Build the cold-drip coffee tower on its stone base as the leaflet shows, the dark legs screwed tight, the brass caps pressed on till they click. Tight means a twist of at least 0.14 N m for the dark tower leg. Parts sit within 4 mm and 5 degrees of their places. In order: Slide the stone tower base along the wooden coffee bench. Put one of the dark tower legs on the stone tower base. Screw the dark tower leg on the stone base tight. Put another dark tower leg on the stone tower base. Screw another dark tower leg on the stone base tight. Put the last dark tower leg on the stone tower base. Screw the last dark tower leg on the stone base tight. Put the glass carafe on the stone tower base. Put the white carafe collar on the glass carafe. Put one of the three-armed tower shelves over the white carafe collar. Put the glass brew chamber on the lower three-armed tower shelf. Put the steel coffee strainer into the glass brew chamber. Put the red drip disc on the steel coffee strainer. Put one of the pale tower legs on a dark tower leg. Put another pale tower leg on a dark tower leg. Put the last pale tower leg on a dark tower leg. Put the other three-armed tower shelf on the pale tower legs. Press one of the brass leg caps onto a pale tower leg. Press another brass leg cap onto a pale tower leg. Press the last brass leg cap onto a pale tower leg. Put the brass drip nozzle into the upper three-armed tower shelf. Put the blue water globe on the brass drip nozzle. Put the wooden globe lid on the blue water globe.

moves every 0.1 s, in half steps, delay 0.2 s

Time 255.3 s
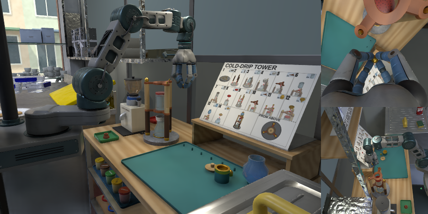C513 R524526518500600500595500531015t500484657i517500657m500518657r483500657e466466475

R458460585500518500500i490502495m499490495r509502496e494514561
R458472583500516500500t500507497i490502495m499490495r509502496
R459486572500514500500i490502495m499490495r509502496
R472502545500510500500i490502495m499490495r509502496
R486512521i490502495m499490495r509502496
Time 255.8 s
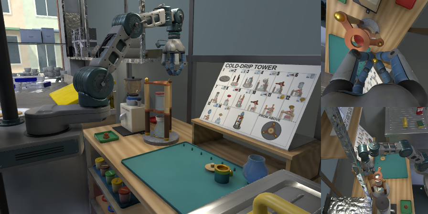C513 R512516542500600500599500514015t500484657i517500657m500518657r483500657e464469491

R495510509i490502495m499490495r509502496
R498504502i490502495m499490495r509502496
Ri490502495m499490495r509502496
Ri490502495m499490495r509502496
Ri490502495m499490495r509502496
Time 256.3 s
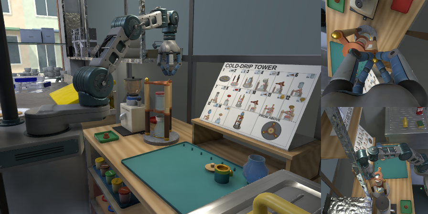C513 R510518545500600500599500512015t500484657i517500657m500518657r483500657e464470492

R500506500i490502495m499490495r509502495
R502514498i490502495m499490495r509502495
R502520498i490502495m499490495r509502495
R500522498i490502495m499490495r509502496
R500520500i490502495m499490495r509502496
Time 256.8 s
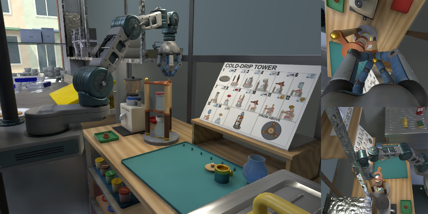C513 R510521545500600500599500512015t500484657i517500657m500518657r483500657e464469491

R500514500i490502495m499490495r509502496
R500508500i490502495m499490495r509502496
Ri490502495m499490495r509502496
Ri490502495m499490495r509502496
Ri490502495m499490495r509502496
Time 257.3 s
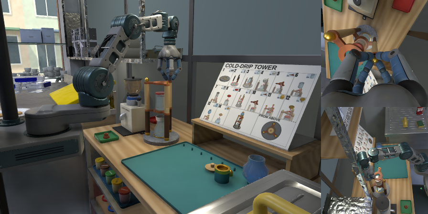C513 R510524545500600500599500512015t500484657i517500657m500518657r483500657e464469491

R500502500t500509496i488502494m499487494r512502495
R500508500t500514492i480503489m499480489r518503490
R500514498t500516491i477503487m499477487r521503488
R500520500i477503487m499477487r521503488
R500526500i478503487m499477487r521503488
Ri478503487m499478487r521503488
Rt500514492r522500487
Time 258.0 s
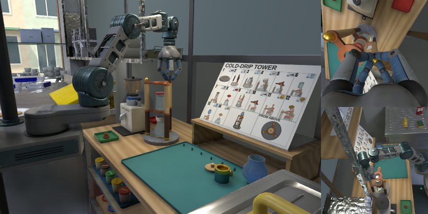C513 R510525545501600501599499512013t500485656i517500657m500518657r484500656e463469490

hold
hold
R500516500
R502508500
R502500500
R500494500
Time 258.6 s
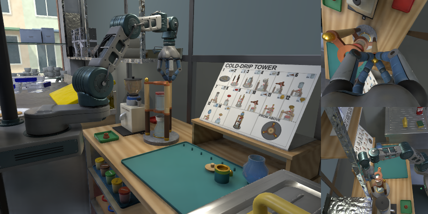C513 R510525545500600500599500512013t500485656i517500657m500517656r484500656e463469490

R500494500
hold
hold
hold
hold
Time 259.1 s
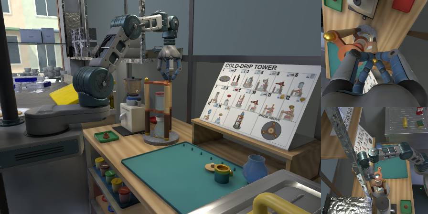C513 R510524545500600500599500512013t500485656i517500657m500517656r484500656e464469490

R500500500
R500504500
hold
Rt500511495i483500491m500483491r517500491
Rt500504498i494500497m500494497r506500497
R500498500t500499500i501500500m500501500r499500500
Rt500497500i503500500m500503500r497500500
R500496500t500495500i505500500m500505500r495500500
R500486498t500492500i508500500m500508500r492500500
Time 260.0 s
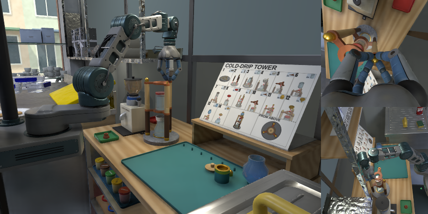C513 R510524545500600500599500512018t500483657i519500657m500520657r482500657e464469490

R502472496500502500500t500492500
R508456483t500494501r494500501
R515446466500502500500
R530460435500504500500i502500500e515494464
R541482411500506500500t500499500i501500500r499500500e516490442
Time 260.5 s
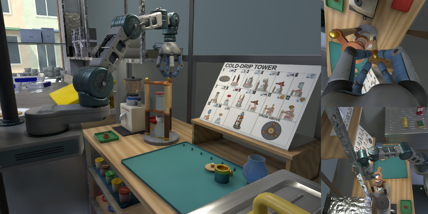C513 R512516541500600500599500511035t500474657i526500657m500527657r474500657e464469490

R548504399500506500500
R546518399500506500500
R545528403
R547534403500506502500
R547540403500506500500
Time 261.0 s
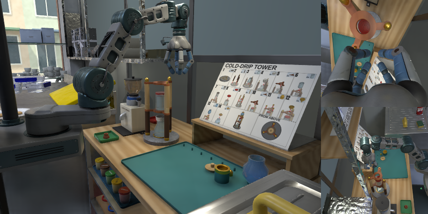C513 R522516519500600500600500507036t500473657i527500657m500528657r473500657e467465473

R545546405500506500500
R543548405500506500500
R543550409500506500500
R543552411500506500500
R541554409500506500500
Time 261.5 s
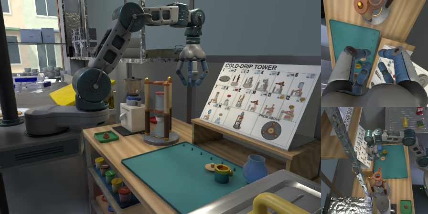C513 R536529491500600500600500501036t500473657i527500657m500528657r473500657e471465459

R541558411
R540560414500504498500
R540562416500506498500
R540564416500506500500
R538570420500506500500
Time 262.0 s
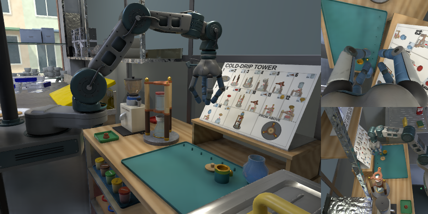C513 R546543470500600500600500497036t500473657i527500657m500528657r473500657e478469449

R536572422
R535574426500504498500
R535580428500504498500
R532586435500504498500
R527592443498504498500
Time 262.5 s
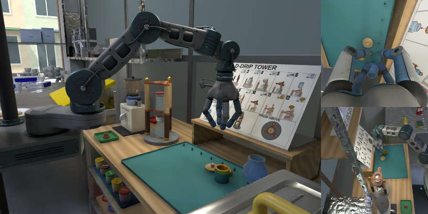C513 R556563449499600501600501492036t500473657i527500657m500528657r473500657e489479440

R518592460
R512588479500502498500
R505566493
R502542500
R500518502
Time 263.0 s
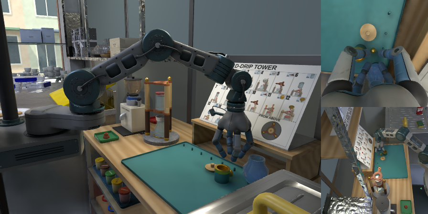C513 R562588437499600500599501490036t500473657i527500657m500528657r473500657e497492436

hold
hold
R498508500
R498516500
R500528500
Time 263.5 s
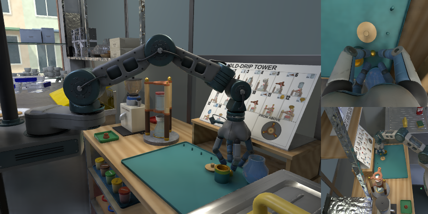C513 R562591438500600500599500490036t500473657i527500657m500528657r473500657e497493436

R500534500
R500530500
R500520500t500505500i495500500m500495500r506500500
R500510500t500511500i489500500m500489500r512500500
R500506500t500511500i489500500r512500500
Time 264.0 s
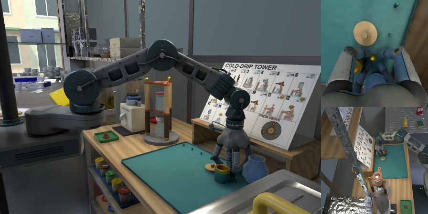C513 R562598438500600500599500490035t500473657i527500657m500527657r473500657e499497436

Rt500511500i489500500m500489500r511500500
Rt500502499i496500499m500497499r504500498
Rt500504497i493500496m500493496r508500495
Rt500506496i490500494m500490494r511500493
Rm500491495
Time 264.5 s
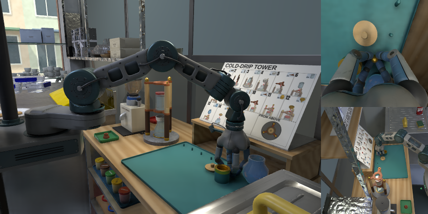C513 R562598437500600500599500490016t500483657i518500658m500518657r482500658e499497436

Rt500505497r510500495
R500492500
R500480500
R496458502
R493432507
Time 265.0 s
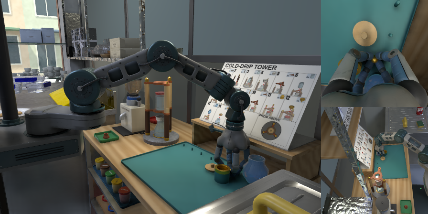C513 R562597438500600500599500490015t500483656i517500657m500517657r483500657e499496436

R488410517500502500500
R481402528
R472402541500504502500
R465404550500506502500e456442518
R461410556500506502500e454448519
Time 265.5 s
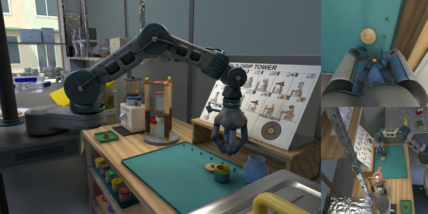C513 R557574443501600500599499488015t500483656i517500657m500517657r483500657e490481439

R458416558500506502500
R454420565500508502500
R451422569500508502500
R451426571500508502500
R449432573500508502500
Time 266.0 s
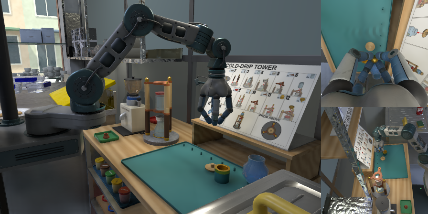C513 R546552459501600500598499481015t500483656i517500657m500517657r483500657e477468445

R447436576500508502500
R445436578500508502500
R445440578500508502500
R444444580500508502500
R444446580500508502500
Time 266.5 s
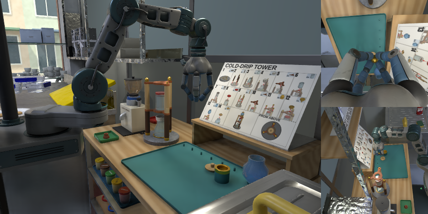C513 R530533481500600500596500473015t500483656i517500657m500517657r483500657e464460452

R442448582500508500500e470490525
R442452582500510500500
R440456582500510502500
R442464582500508502500
R445474578500508502500
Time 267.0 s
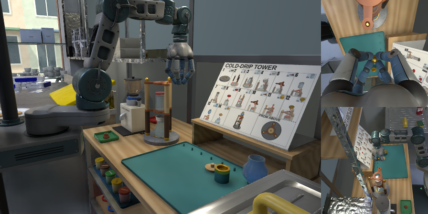C513 R516521500500600500594500466015t500483656i517500657m500517657r483500657e456457460

R458486562500508500500
R474502539
R486508519
hold
R500502500
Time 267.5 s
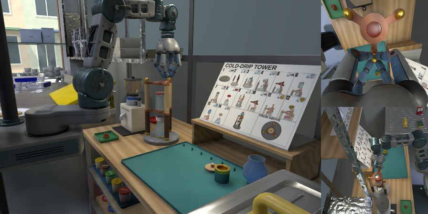C513 R506518514500600500592500461015t500483656i517500657m500517657r483500657e452457466

Rt500504499i490499495r509499496
hold
hold
R498506498
R498512498
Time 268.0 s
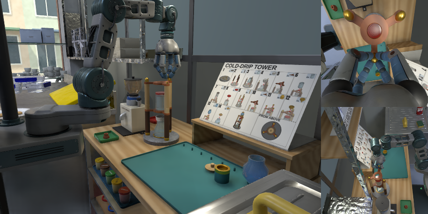C513 R506519514500600500592500461015t500483657i517500657m500517656r483500657e452457466

R500518498
R500520500
R500520500
R500514500
R500508500
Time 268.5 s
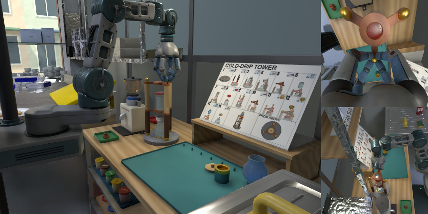C513 R505524514500600500592500461015t500483657i517500657m500517656r483500657e452457466

hold
hold
hold
R500506500t500506497i488499493m500489494r512499494
R500514500t500511494i480499488m500482490r519499489
R498520500t500513493i478499486m500479488r522499487
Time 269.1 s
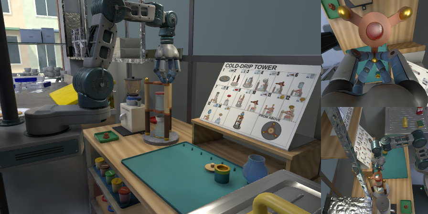C513 R506524514500600500592500461015t500483657i517500657m500517656r483500657e452457466

R500524500i478499486r522499487
Rt500513493i479500488r522500487
R500522500
hold
hold
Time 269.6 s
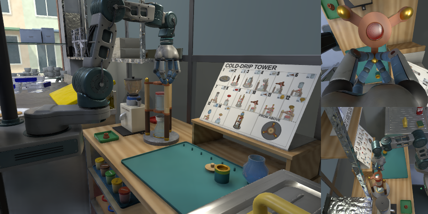C513 R505525514501600501592500461013t500484656i516500656m500517656r484500656e452457465

R500514500
R500506500
R500498500
R500492500
R500492500
hold
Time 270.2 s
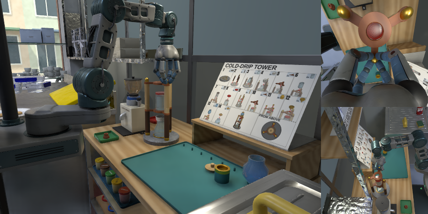C513 R505524514500600500592500461014t500484656i517500656m500517656r484500656e452457466

R500496500
hold
hold
R500502498
R500504498
hold
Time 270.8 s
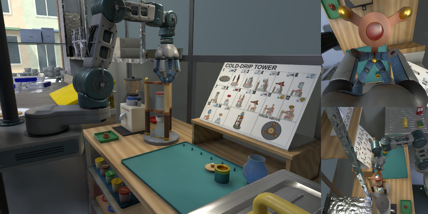C513 R505524514500600500592500461014t500484656i517500656m500517656r484500656e452457466

Rt500510495i483500491m500485492r517500491
Rt500503498i494500497m500495497r506500497
R500498500t500499500i501500500m500501500r499500500
Rt500497500i503500500m500503500r497500500
R500498500t500495500i505500500m500505500r495500500
R500488498t500493500i507500500m500507500r492500500
R503474494t500493501i507500501m500508501r492500500
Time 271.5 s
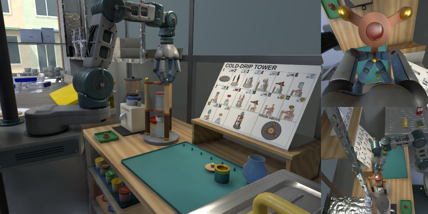C513 R505524514500600500592500461020t500481656i520500656m500520656r481500657e452457466

R512462479500498500500t500483501i517500501m500518501r483500500
R520460460500494500500t500481501i519500501m500518501r482500501
R534478434500488500500
R544502415500484500500m500508500r491500500
R549524409498484502500
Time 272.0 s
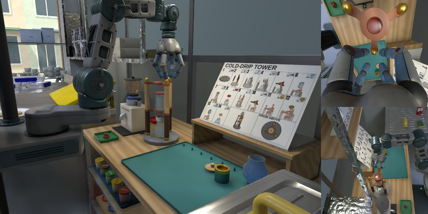C513 R510516506501600500594500466061t500459657i539500658m500540657r461500658e452457462

R547536409498484500500e520504456
R546544413500486500500
R543548411500486500500
R544552415500486500500
R542556419500486500500
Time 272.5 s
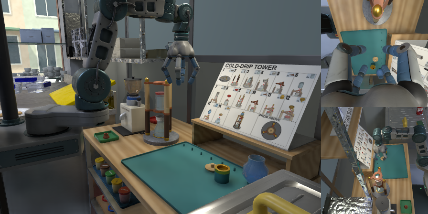C513 R523526482500600500598500480067t500457657i543500658m500543657r457500657e458458451

R540560420500486498500
R540562420500486498500
R540562422500486498500
R541564424500488500500
R539568426500488500500
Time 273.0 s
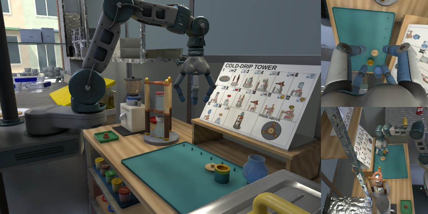C513 R534542460500600500600500493067t500457657i543500658m500543657r457500657e466461443

R539570428500488498500
R537572430500488498500
R535574430500488498500
R534578434500488498500
R532580439500490498500
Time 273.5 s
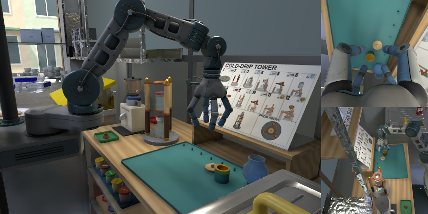C513 R543559443499600500600501504067t500457657i543500658m500543657r457500657e478469435

R527580449500492498500
R522576462500494498500
R514558479
R505536491498498498500
R500516500
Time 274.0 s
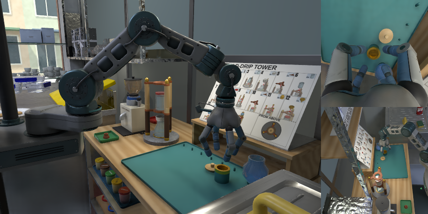C513 R551580429499600501599501512067t500457657i543500658m500543657r457500657e488480430

hold
hold
hold
R500510500
R500522498
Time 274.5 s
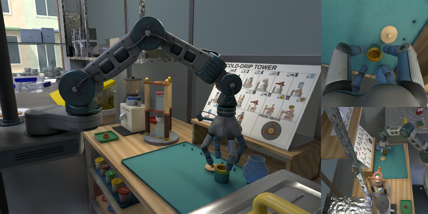C513 R551583429500600500599500512067t500457657i543500658m500543657r457500657e489481430

R500528498
R500526500t500506500i493500500m500494500r506500500
R500516500t500512500i487500500m500488500r512500500
R500508500t500512500i487500500m500488500
R500502500t500501500i498500500m500498500r501500500
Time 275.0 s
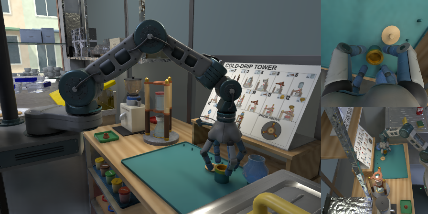C513 R551589428500600500599500512062t500460657i540500658m500541657r459500657e491484430

Rt500502498i494500497m500496498r504500498
Rt500506497i488500495m500490496r509500496
Rt500510497i484500494m500486495r514500495
R500496500t500508497
R500486500i487500495
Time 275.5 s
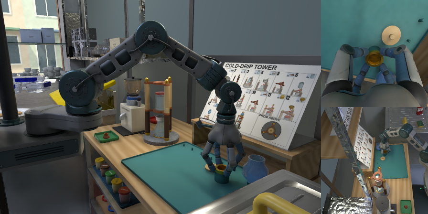C513 R551590428500600500599500512047t500467656i532500657m500533657r467500656e491484430

R500470500
R500446500e479478494
R498422504t500507498
R490410519
R480406540
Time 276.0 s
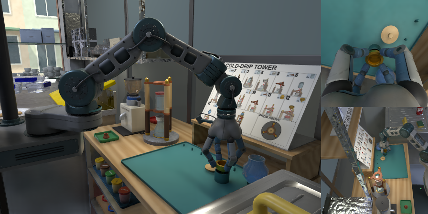C513 R551579428500600500599500512046t500467656i532500657m500533657r467500656e487479429

R472410559
R466414566
R465418572
R463422576
R462424578
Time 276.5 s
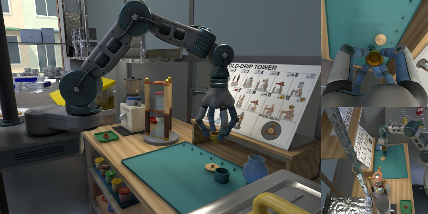C513 R543555443501600500599499512046t500467656i532500657m500532657r467500656e475467436

R460426580
R460430582
R460432584
R460434584
R458436585
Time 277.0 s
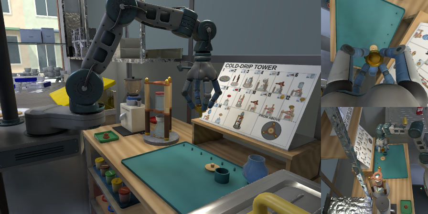C513 R534538462501600500599500512046t500467656i532500657m500532657r467500656e464460445

R456438587e478494526
R458438587
R458442587
R457444591
R455446593e496502537
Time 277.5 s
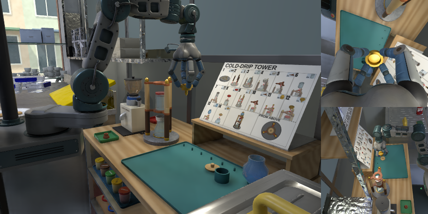C513 R521520487500600500599500512046t500467656i532500657m500532657r467500656e458458453

R455450591e500504536
R455454589
R455460595
R452470601
R453484597
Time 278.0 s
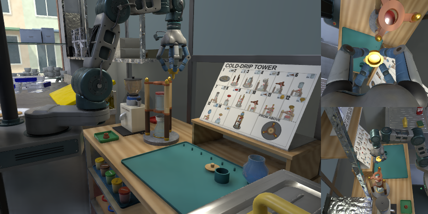C513 R510508509500600500599500512046t500467656i532500657m500532657r467500656e456458465

R460508580
R470532561
R483538534502502500500
R493530513
R498516500
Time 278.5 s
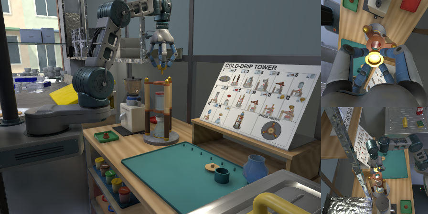C513 R499509530500600499599500512046t500467656i532500657m500532657r467500656e454460476

hold
hold
hold
R500508500
R500518498
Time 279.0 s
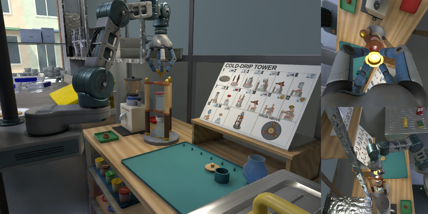C513 R499512531500600500599500511046t500467656i532500657m500532657r467500656e454460476

R500526498
R500532498
R500536500
R500534500
R500528500
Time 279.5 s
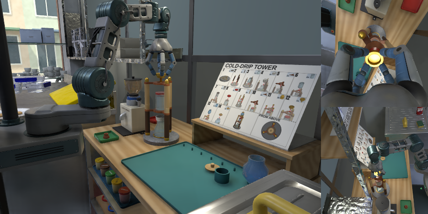C513 R499519531500600500599500511046t500467656i532500657m500532657r467500656e454459474

R500520500
R500512500
hold
hold
Rt500503499i494500498m500494498r506500498
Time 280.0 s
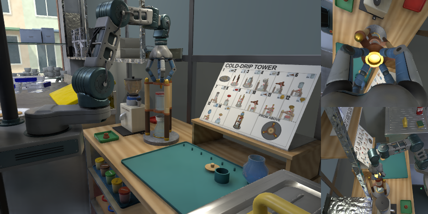C513 R499525531500600500599500511046t500467656i532500657m500532657r467500656e454459474

R500500498t500501500i499500500m500501500r499500500
Rt500498500i502500500m500502500r498500500
R500498500t500496500i504500500m500504500r496500500
R500486500t500495500i505500500m500504500r496500500
R500476500500498500500t500497500
R502482500t500497500i504500500m500504500r497500500
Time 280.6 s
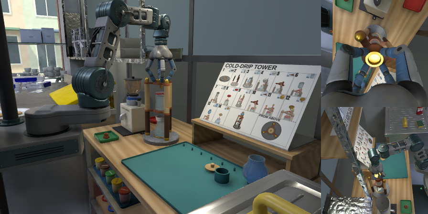C513 R499524531500600500599500511054t500463656i536500657m500536657r463500657e454459474

Ri503500500e489494511
R500500500t500498501r498500501e478490520
Rm500502501e474492523
Rt500499501e476494524
Ri501500500r499500500e476494524
